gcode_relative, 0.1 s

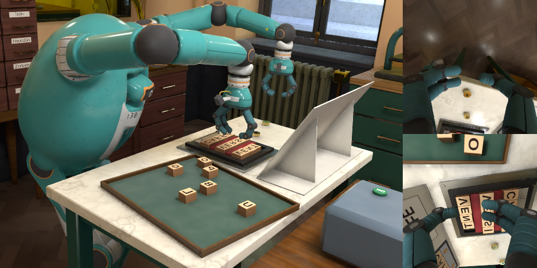R 493 -124 78, 1 -1 -100, -88 48 -1, 38, tips 0 -28 129, 12 27 130, -12 27 131. L 557 366 80, -1 0 -100, 99 -13 -1, 28, tips 0 23 130, 12 -22 131, -12 -22 131. Base. Camera 705 -1323 523, -23 91 -34, 96 27 6

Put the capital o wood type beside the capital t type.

T1 G91 G1 X-13.8 Y-20.5 Z-4.5 A0.1 B0.1 C-1.7 S38.0
T2 G91 G1 X0.0 Y0.0 Z0.0 A0.0 B0.0 C0.0 S28.2
